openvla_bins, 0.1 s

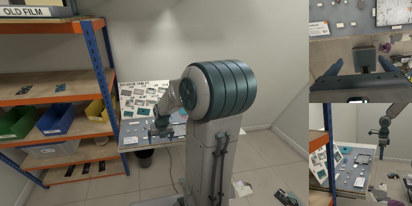R 35 213 687, 0 80 61, 99 -9 12, 110. Base. Camera 732, 1 -80 -61

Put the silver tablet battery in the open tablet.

112 128 137 128 128 128 255 128 128 128
